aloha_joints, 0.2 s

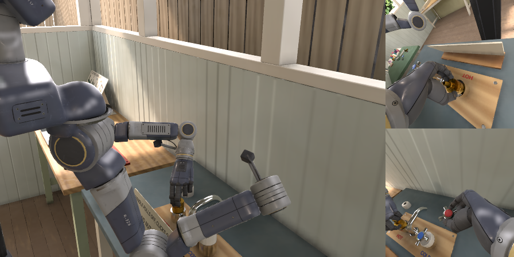R joints 53 30 -9 88 60 -97 -2, 481 -347 220, 8 71 -70, 99 -11 0, 12, tips 15 28 124, 15 64 125, 6 45 62, -10 43 55, -22 42 51. L joints -5 59 -54 40 80 -95 -105, 470 -49 93, 0 -1 -100, 79 62 0, 33, tips 15 -23 124, 24 -71 125, 6 -71 125, -10 -42 56, -22 -42 51. Torso joints 711. Base. Camera -198 -841 740, 64 69 -35, 73 -68 0
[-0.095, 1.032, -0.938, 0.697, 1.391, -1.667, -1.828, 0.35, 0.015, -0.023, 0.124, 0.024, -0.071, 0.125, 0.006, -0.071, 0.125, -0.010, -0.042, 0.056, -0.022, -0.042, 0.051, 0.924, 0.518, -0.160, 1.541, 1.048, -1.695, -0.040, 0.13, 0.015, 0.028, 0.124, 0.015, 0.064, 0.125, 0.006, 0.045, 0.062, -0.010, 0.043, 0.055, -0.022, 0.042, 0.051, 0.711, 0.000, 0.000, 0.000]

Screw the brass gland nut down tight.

[-0.150, 1.072, -0.946, 0.607, 1.397, -1.717, -1.954, 0.19, 0.015, -0.037, 0.121, 0.023, -0.065, 0.123, 0.006, -0.064, 0.123, -0.010, -0.042, 0.056, -0.021, -0.041, 0.051, 0.924, 0.518, -0.159, 1.541, 1.049, -1.695, -0.040, 0.00, 0.020, 0.065, 0.107, 0.023, 0.027, 0.105, 0.006, 0.045, 0.062, -0.010, 0.042, 0.055, -0.021, 0.042, 0.051, 0.711, 0.000, 0.000, 0.000]
